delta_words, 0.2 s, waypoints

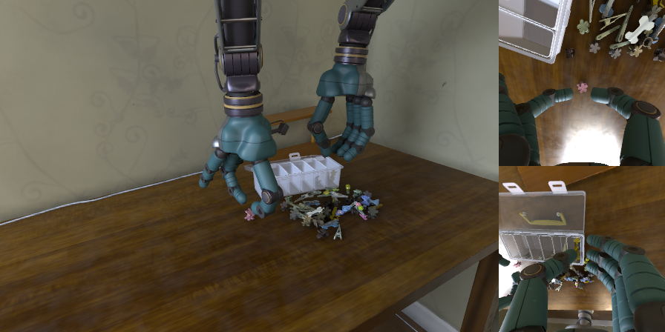R 230 323 878, -12 99 -5, 95 13 27, 21, tips 0 -26 232, 37 23 235, 0 23 235, -37 23 235. L -20 393 685, 0 100 1, 58 1 -82, 35, tips 0 34 208, 37 -164 207, 0 -30 210, -37 -164 207. Camera 425, -2 38 92, 100 5 0

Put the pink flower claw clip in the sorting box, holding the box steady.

R down 5 away 1 tipaway 0 open 1t500499500i500500500m500500500r500500500 L right 1 down 5 tipaway 0 close 1t500499500i500501500m500500500r500501500
